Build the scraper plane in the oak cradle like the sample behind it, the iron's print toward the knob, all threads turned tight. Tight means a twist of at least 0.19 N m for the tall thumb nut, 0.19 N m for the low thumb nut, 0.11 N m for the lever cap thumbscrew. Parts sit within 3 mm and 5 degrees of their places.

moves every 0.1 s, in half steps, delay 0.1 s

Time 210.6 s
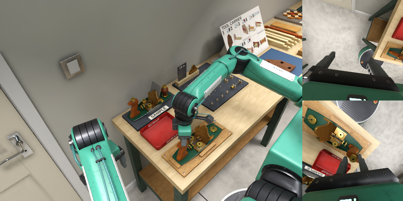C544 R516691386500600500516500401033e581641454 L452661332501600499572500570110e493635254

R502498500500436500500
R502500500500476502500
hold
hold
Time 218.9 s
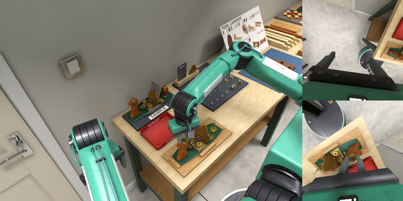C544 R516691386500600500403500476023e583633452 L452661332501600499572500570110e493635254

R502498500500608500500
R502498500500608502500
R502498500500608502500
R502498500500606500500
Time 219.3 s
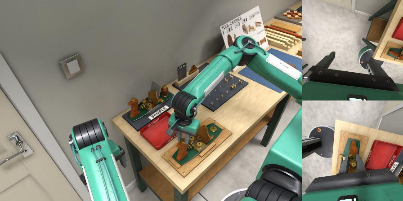C544 R516691385500600500416500554023e584626450 L453661332501600499572500570110e493635254

R500498500500606500500
R500498500500608502500e506464477
R500496500500608502500
R500496502500608502500
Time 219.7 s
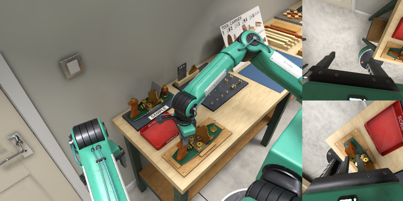C544 R516691385500600500481500598023e586620447 L453661332501600499572500570110e493635254

R500496502500608502500
R500496502500606500500
R500496502500606500500
R500496502502608502500e507458460
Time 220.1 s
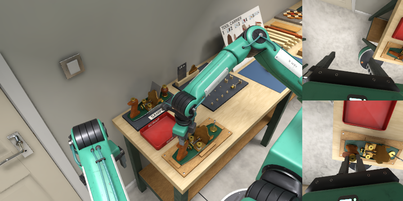C544 R516691385500600500557500582023e588612442 L452661331501600499572500570110e493635254

R500496502502610502500
R502496502500610500500
R504496499500602500500
R504496501500564500500
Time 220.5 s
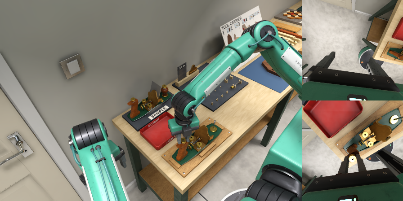C544 R516691385499600500599501517025e590603434 L452661331501600499572500570110e493635254

R504496501500524500500
hold
hold
R504496499500534500500
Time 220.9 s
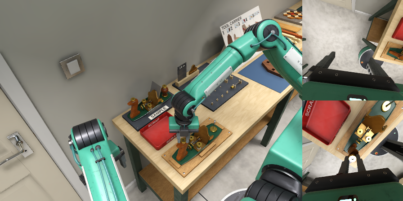C544 R516691385499600500600501497023e591601431 L452661331501600499572500570110e493635254

R504496499500564500500
R504496499500548500500
hold
R504496501500504500500
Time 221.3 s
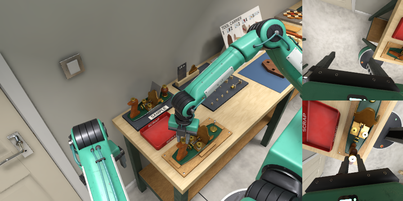C544 R516691385499600500595501468024e592598427 L452661331501600499572500570110e493635254

hold
R504496501500502500510
R504496501500502500509
hold
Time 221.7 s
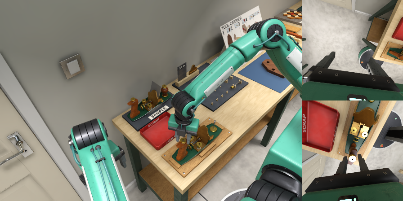C544 R516691386499600500594501467034e592598427 L452661331501600499572500570110e493635254

hold
R502498500
R502486500
R504474499
R507468505
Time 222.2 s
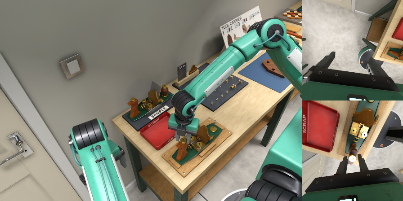C544 R516690386500600500594501466033e592597427 L452661332501600499572500570110e493635254

R513468514500498500500
R528476532500492500500
R544488553500486500495
R557496571500472500500
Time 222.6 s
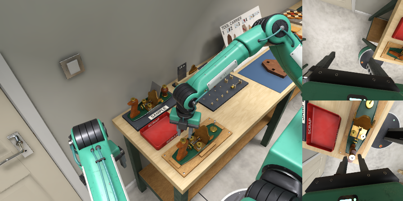C544 R519684389499600500595501469033e597595430 L452661331501600500572499570110e493635254

R565502582500456500500
R568506585500444500500
R568508583502436500500
R568510583502432500500e561524580
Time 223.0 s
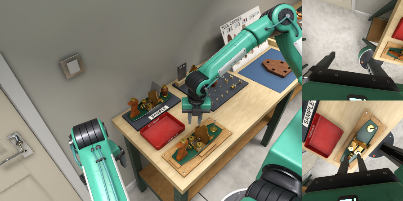C544 R533684409499600500600501505028e613596452 L453661332501600499572500570110e493635254

R568512583502432498500e565530578
R566512584500432500500e569536577
R566512584500432500500
R568512583502432500500
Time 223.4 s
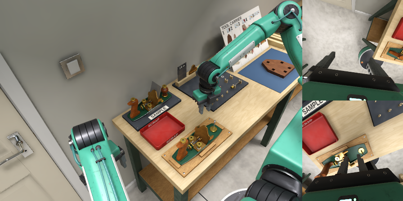C544 R547687427499600500584501554028e629603470 L452661331501600500572499570110e493635254

R568512583502432500500
R566512584500430500500
R566512584500430498500e581548546
R568512583502432498500e582544536
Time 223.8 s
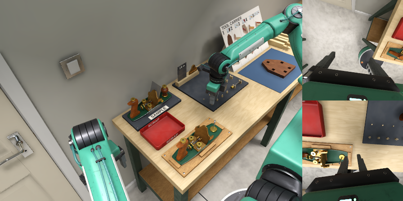C544 R561690446499600500546500589028e648614482 L452661332501600500572499570110e493635254

R565512582502432500500e585548533
R565512582500432500500e584550528
R566512584500430500500e583550522
R566514584502430500500e580552516
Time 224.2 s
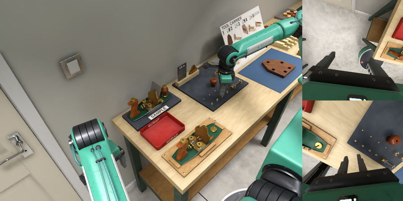C544 R573692462499600500503500600028e663622487 L452661331501600500572499570110e493635254

R565518582502432500500e577548509
R565522582500436500500e572546503
R563526580500444500500
R555534569502458500500
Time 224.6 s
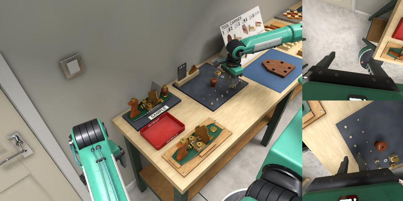C544 R587697480500600501454499589028e681633490 L453661332501600499572500570110e493635254

R547540557502474500500
R531542537500486500500
R516540520500494500500
R505530507
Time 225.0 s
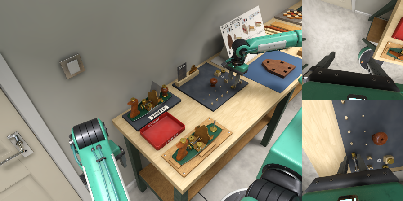C544 R597705493499600500435499576028e691641490 L453661332501600499572500570110e493635254

R502516500
R502506498
hold
hold
